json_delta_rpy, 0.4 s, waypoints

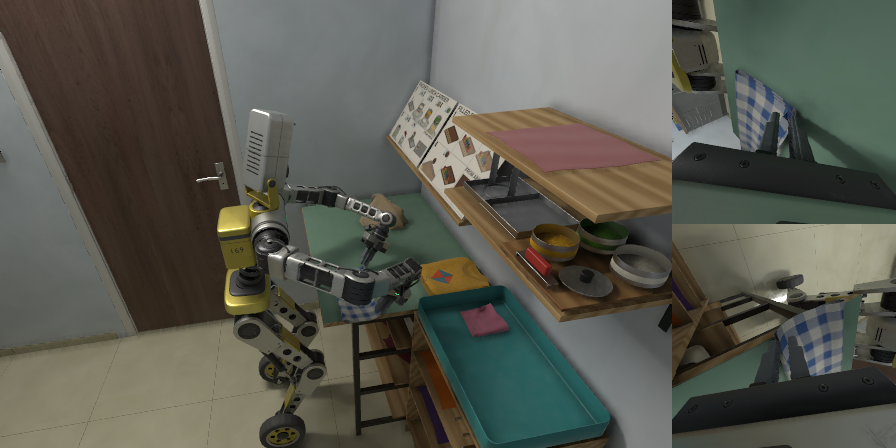R 405 -218 816, -45 13 -88, -89 1 46, 14. L 412 62 813, -58 -30 -76, 79 -1 -61, 14. Base. Camera 112 -1210 1826, 12 84 -53, 98 -18 -5

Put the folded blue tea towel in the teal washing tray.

{"right": {"position": {"x": 9.2, "y": -2.8, "z": 33.8}, "rotation": {"roll": -0.5, "pitch": -7.4, "yaw": 0.1}}, "left": {"position": {"x": 13.4, "y": 5.0, "z": 35.6}, "rotation": {"roll": -0.1, "pitch": -7.3, "yaw": 0.0}}, "base": {"forward": -0.1, "left": 0.0, "turn_left": 0.0}}
